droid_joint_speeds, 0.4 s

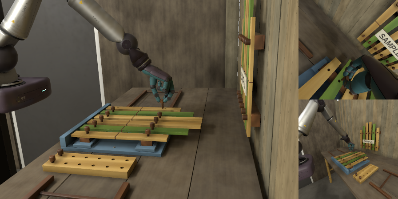R joints -10 39 3 97 -4 7 2, 622 136 98, 0 -1 -100, 97 24 0, 7, tips 14 36 124, 24 57 125, 6 59 125, -10 42 56, -22 42 51. Torso joints 650. Base. Camera 837 -834 362, -25 93 -26, 97 25 -5

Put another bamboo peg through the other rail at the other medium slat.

[0.00, 0.01, 0.00, 0.00, 0.00, -0.02, 0.00, 1.00, 0.000, 0.000, 0.000, 0.000, 0.000, 0.000, 0.000, 0.000, 0.000, 0.000, 0.000, 0.000, 0.000, 0.000, 0.000, 0.000, 0.000, 0.000, 0.000]
